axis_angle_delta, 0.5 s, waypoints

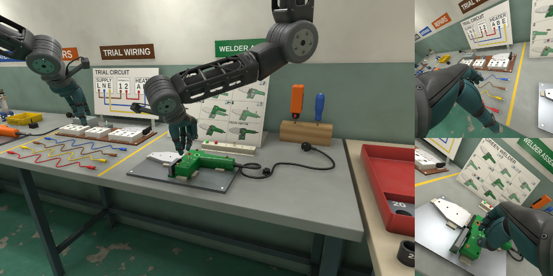R 128 5 99, 7 -2 -100, 88 -46 7, 15, tips 15 32 124, 24 62 126, 7 62 126, -10 40 67. L 223 301 195, 5 -14 -99, -97 -25 -1, 96, tips 15 12 123, 21 -106 124, 4 -106 125, -13 -107 122. Base. Camera -571 6 399, 93 -10 -36, -13 -99 -4

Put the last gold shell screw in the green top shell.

right position: 12.9 -16.2 -0.2; rotation: 0.00 0.25 0.97 10.8; gripper: 1.5; thumb: 0.0 0.0 0.0; index: 0.0 0.0 0.0; middle: 0.0 0.0 0.0; ring: 0.0 0.0 0.0
left position: 0.0 0.0 0.0
base: 0.0 0.0 0.0
